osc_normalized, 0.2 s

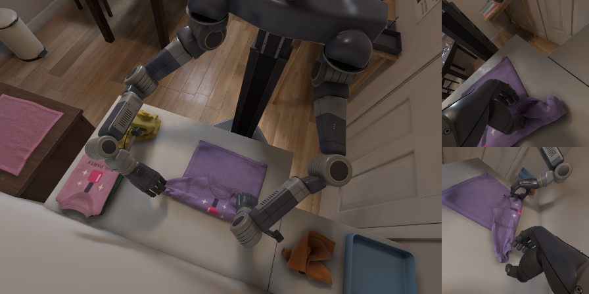R 549 -216 856, 1 0 -100, 10 100 0, 40, tips 15 20 124, 21 75 125, 4 75 125, -13 75 122, -28 77 109. L 508 142 804, 11 0 -99, 99 3 11, 39, tips 15 -19 124, 21 -74 125, 4 -74 125, -13 -74 122, -28 -75 109. Base. Camera 657 34 1615, -41 -9 -91, -37 92 7

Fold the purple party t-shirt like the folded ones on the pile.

[-0.021, 0.007, 0.027, -0.042, -0.014, 0.194, 0.05, -0.001, -0.011, 0.000, 0.000, 0.011, 0.000, 0.000, 0.011, 0.000, 0.000, 0.013, 0.000, 0.000, 0.009, 0.001, -0.025, -0.002, -0.003, -0.002, -0.025, -0.001, 0.42, 0.000, -0.007, 0.000, 0.000, 0.030, 0.000, 0.000, 0.027, 0.000, 0.000, 0.021, 0.000, -0.001, 0.018, 0.000, 0.000, 0.000, 0.000]
